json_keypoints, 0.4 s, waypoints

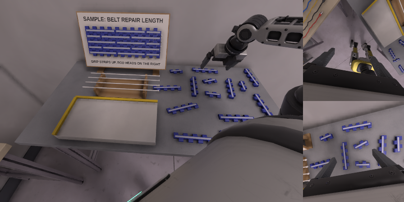R 365 -551 134, 35 -17 -92, -54 -84 -5, 110. L 278 197 405, 0 0 -100, 0 -100 0, 110. Base. Head -32 51. Camera 105 -40 483, 54 -33 -78, -53 -85 0
{"right": {"points": [323.4, -530.7, 244.6, 400.3, -496.6, 137.2, 330.0, -605.7, 130.8]}, "left": {"points": [277.8, 197.4, 524.5, 277.8, 132.4, 404.5, 277.8, 262.4, 404.5]}, "base": [0.0, 0.0, 0.000], "head": [-0.554, 0.889]}

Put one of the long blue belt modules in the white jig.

{"right": {"points": [311.8, -540.8, 239.4, 383.8, -513.9, 126.6, 305.0, -617.3, 126.6]}, "left": {"points": [277.9, 197.5, 524.6, 277.8, 132.5, 404.6, 277.8, 262.5, 404.6]}, "head": [-0.552, 0.889]}
